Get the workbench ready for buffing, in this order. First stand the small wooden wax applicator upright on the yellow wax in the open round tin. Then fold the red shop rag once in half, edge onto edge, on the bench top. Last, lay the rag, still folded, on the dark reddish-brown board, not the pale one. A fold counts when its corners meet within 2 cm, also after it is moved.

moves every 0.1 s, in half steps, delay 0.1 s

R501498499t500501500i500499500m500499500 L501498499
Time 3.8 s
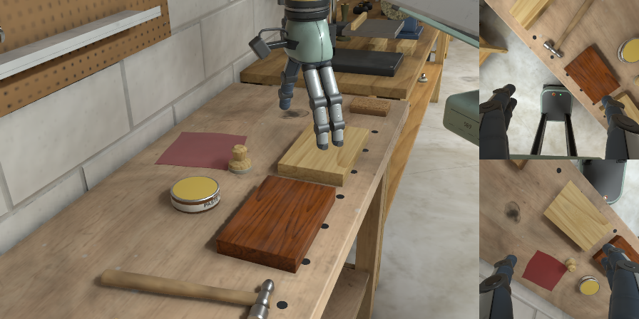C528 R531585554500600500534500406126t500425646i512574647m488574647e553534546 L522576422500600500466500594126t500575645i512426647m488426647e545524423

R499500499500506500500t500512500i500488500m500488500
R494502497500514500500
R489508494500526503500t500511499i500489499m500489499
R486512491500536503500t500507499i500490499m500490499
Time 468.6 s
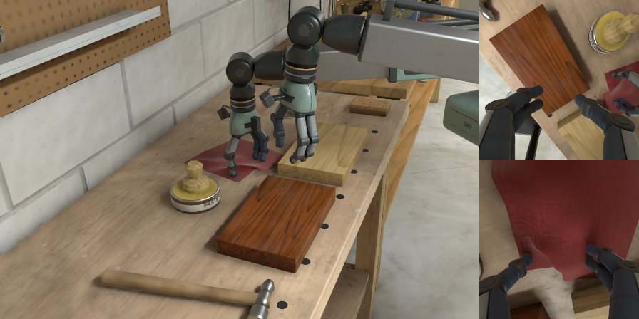C528 R498650526501600502565498576081t500450645i512548647m488549647e522587523 L521616477487599502451492587048t500533646i512468647m488468647e552559469

R503500503501496499500t500487500i500510500m500510500
R506500506501492499500t500486499
R507500510501488499500t500488499
R511502514500486500500
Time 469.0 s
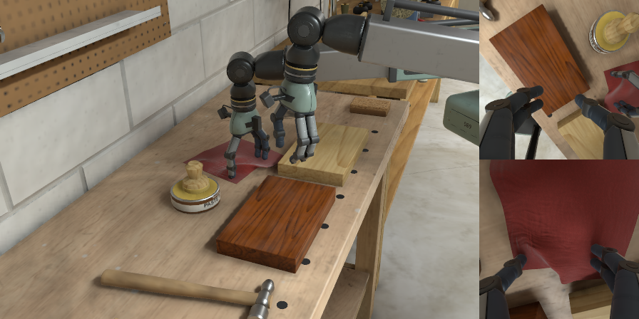C528 R499650527501600502562498579103t500438645i512557647m488558647e523587524 L521616477487599502451492587048t500533646i512468647m488468647e552559469

R511500517500486500500
R514500517500484500500
R512498516501484499500t500502500
R512498516501484499500t500503501
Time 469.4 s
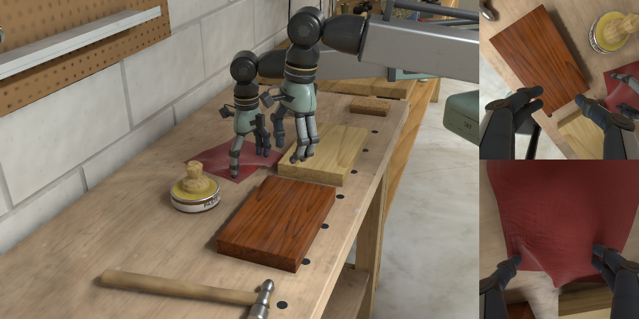C528 R501650530501600502554498584108t500433644i512558647m488558647e525587526 L520616477487599502451492587048t500533646i512468647m488468647e552559469

R509498516501488499500t500504501
R507498510500492500500t500505501
R504500504t500506501
Rt500506501
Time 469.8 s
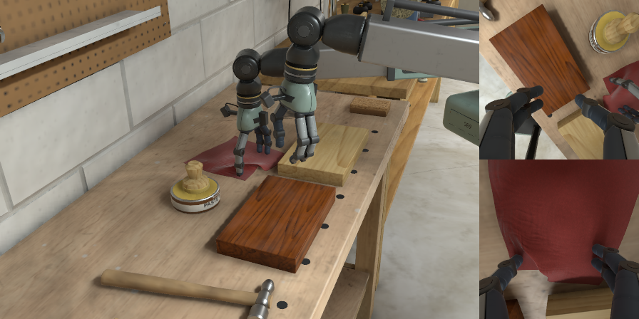C528 R502650532501600501549498587104t500437645i512558647m488558647e526587528 L520616477487599502451492587048t500533646i512468647m488468647e552559469

Rt500505501
Rt500505501
hold
R500500500t500504501
hold
R500500500499500501500t500504500
R500502500
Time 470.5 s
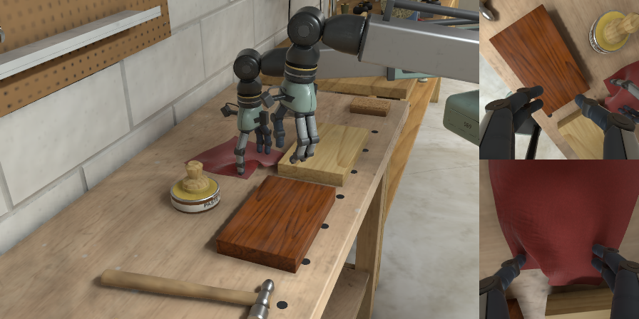C528 R502650532501600501549499587101t500440646i512558647m488558647e526587528 L521616477487599502451492587048t500533646i512468647m488468647e552559469

R500502500499500501500
Rt500501500
R501502499
Rt500499500
Ri500501499
Rt500499500m500501500
Rt500498500
Ri500501500
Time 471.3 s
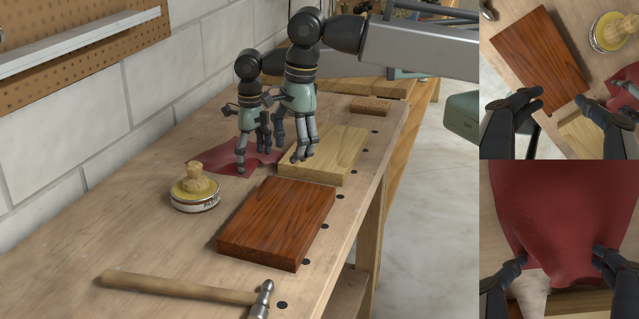C528 R502650532500600500549500587100t500442645i512559646m488558647e527587529 L521616477487599502451492587048t500533646i512468647m488468647e552559469

Rt500498500
Rt500492500i500506501m500507500
R500502500t500481498i500515500m500519499
R500502500500498500500t500484499m500520498
R500500503t500491500i500509500m500516497
R501500504500496500500t500500501i500503500m500507498
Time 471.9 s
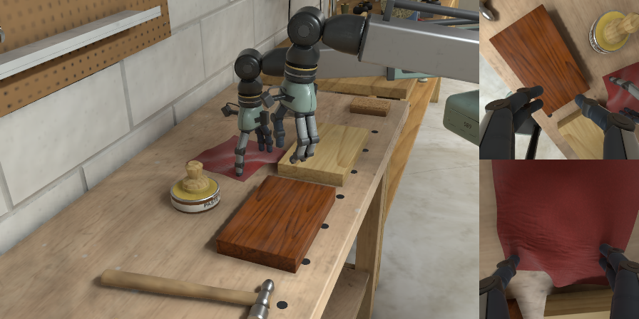C528 R502650533500600500549500587126t500425644i512573646m488577645e527587529 L520616477487599502451492587048t500533646i512468647m488468647e552559469

R501500507t500504502i500501500m500498501
R501500507500496500500t500505502i500501500m500494502
R503502509500496500500t500505502
R503502509500496500500t500505502
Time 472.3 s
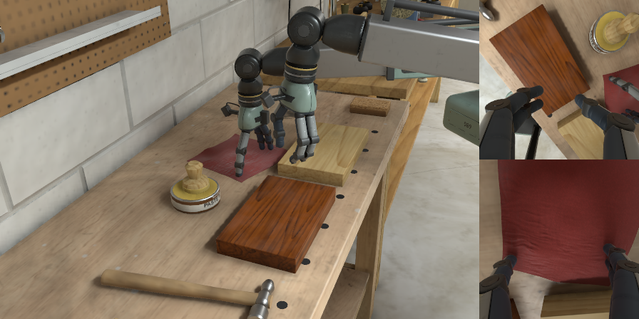C528 R502650534500600500547500588126t500426645i512575646m488576646e527587530 L521616477487599502451492587048t500533646i512468647m488468647e552559469

R503502509500496500500t500505503
R503502509i500499500
Rm500499501
R503502506501498499500
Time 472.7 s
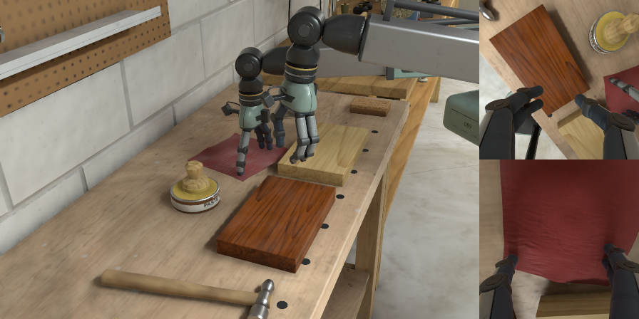C528 R503650535500600499545501589126t500426647i512575646m488575646e528587532 L521616477487599502451492587048t500533646i512468647m488468647e552559469

Rt500504501
hold
R501502501t500503500
Rm500499500
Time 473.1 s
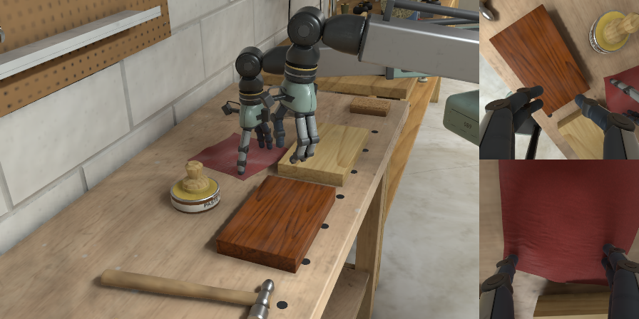C528 R503650536500600499544501590126t500427646i512574646m488574647e527587532 L521616477487599502451492587048t500533646i512468647m488468647e552559469

Rt500501500
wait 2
R499488499
R499476499
R499474499t500501501
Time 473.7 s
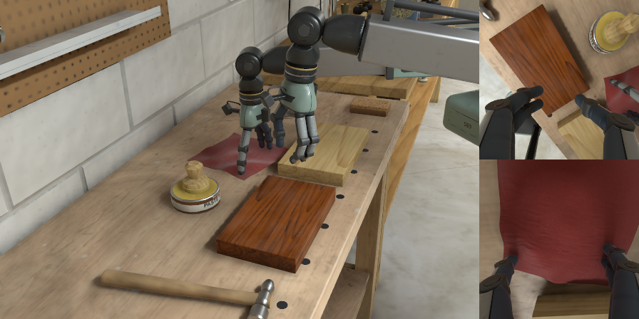C528 R503649536500600500544500590126t500427646i512574646m488573647e527586532 L520616477487599502451492587048t500533646i512468647m488468647e552559469

Rt500498500
Rt500497499m500501500
R501498499
hold
R501496499t500505500i500494500m500494500
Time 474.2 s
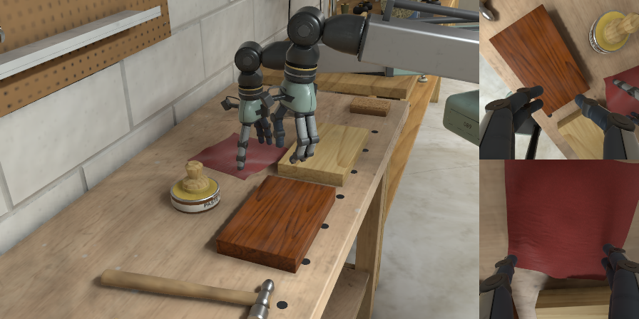C528 R503647536500600500544500590126t500425646i512574646m488575647e527584532 L520616477487599502451492587048t500533646i512468647m488468647e552559469

R501488499t500512500i500488500m500487500
R500478497t500512500i500488500
R496474496t500510500i500489500m500490500
R489476494500502500500t500507500i500489500m500489500
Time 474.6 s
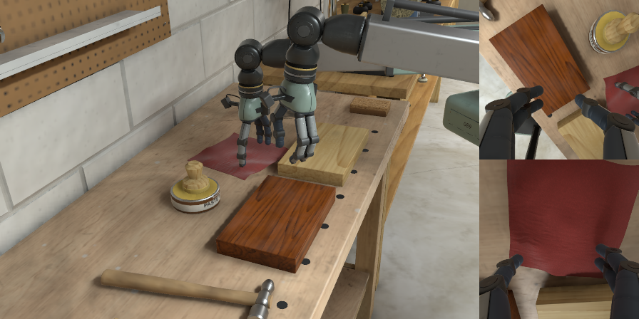C528 R503644536500600500544500590107t500437646i512561647m488561647e527582532 L520616477487599502451492587048t500533646i512468647m488468647e552559469

R483484494500504500500t500506500i500489500m500489500
R482490492501504499500t500505500i500489500m500489500
R480496491503504500500t500506500i500489500m500489500
R480498491503504500500t500507500i500488500m500489500
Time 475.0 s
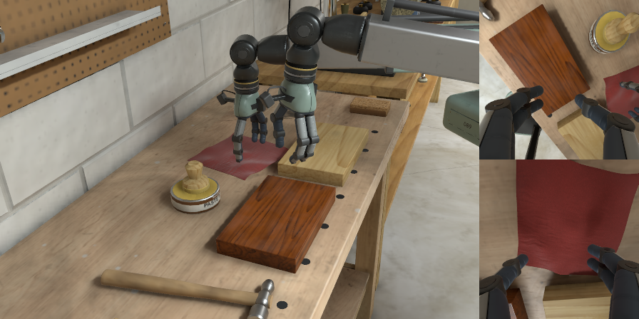C528 R499642535501600501546499589087t500444646i512548647m488549647e524581530 L520616477487599502451492587048t500533646i512468647m488468647e552559469

R479498492501506501500t500508500i500488500m500489500
R479498492500506500500t500509500i500488500m500488500
R479498492t500509500i500495500m500490500
R479498490501504499500t500509500i500495500m500495500
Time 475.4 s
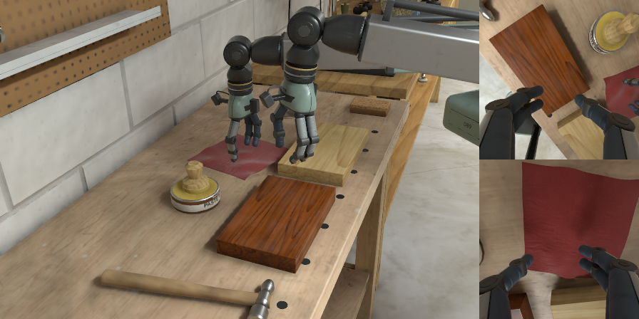C528 R496642533501600501549499587064t500454646i512536647m488536647e520581529 L520616477487599502451492587048t500533646i512468647m488468647e552559469

R480498491501504499500t500508500i500497500m500496500
R480498491501506499500t500510500
R479498492t500505499i500494499m500493499
R479498492501504501500t500504500i500499500m500499500
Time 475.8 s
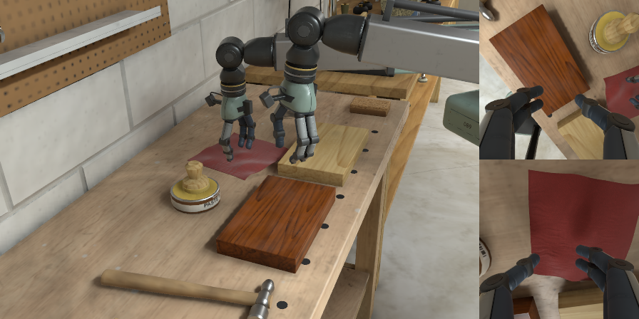C528 R492642532501600502551498586051t500464646i512532647m488532647e516581528 L520616477487599502451492587048t500533646i512468647m488468647e552559469

R479498492501504501500t500507498i500494499m500495499
R480498491503506500500t500502500i500501500m500502500
R480498491501506499500m500502500
R480498491
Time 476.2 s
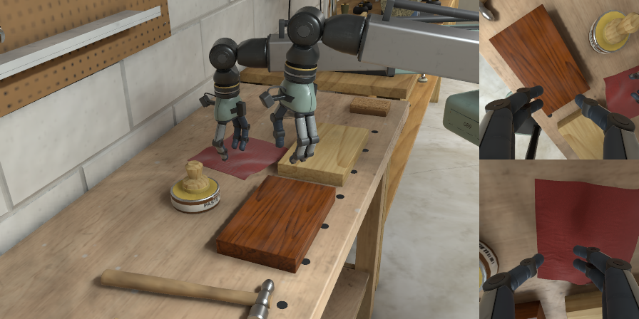C528 R488642531502600503554497584046t500467645i512530646m488530646e512581526 L520616477487599502451492587048t500533646i512468647m488468647e552559469

R480498491500504500500
R479498490500504500500
R479498490500506500500
R479498492501506499500
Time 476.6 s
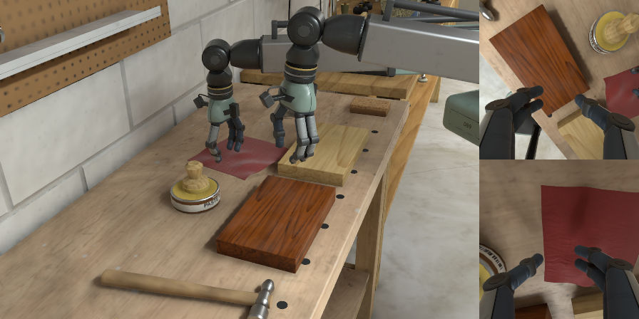C528 R484642529502600503556497583047t500467646i512531646m488532647e508581525 L520616477487599502451492587048t500533646i512468647m488468647e552559469

R479498492
R482498492503504500500
R489498494
hold
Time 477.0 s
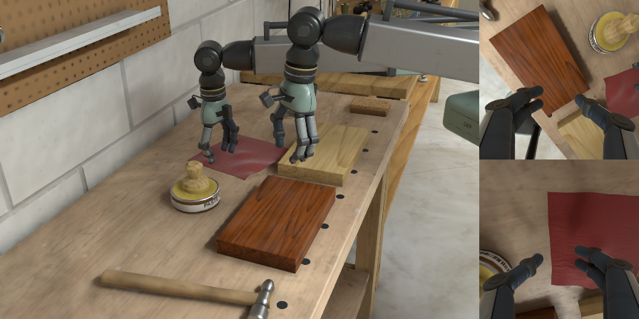C528 R481642528502600504558496581047t500467646i512531646m488532647e505581524 L520616477487599502451492587048t500533646i512468647m488468647e552559469

hold
hold
R500512500
R500524500
R500534500
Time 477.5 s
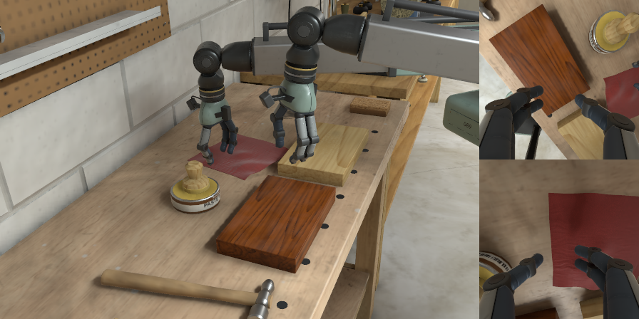C528 R481644528502600504558495581047t500467646i512531646m488532647e505583524 L520616477487599502451492587048t500533646i512468647m488468647e552559469

R501532499
R501522499
hold
hold
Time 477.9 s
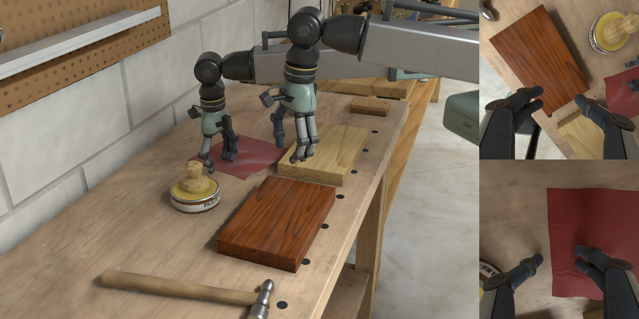C528 R481649528502600504559495581047t500467646i512531646m488532647e505587524 L520616477487599502451492587048t500533646i512468647m488468647e552559469

hold
R501498499
R501502499
R501504499
R500506500
R500506500
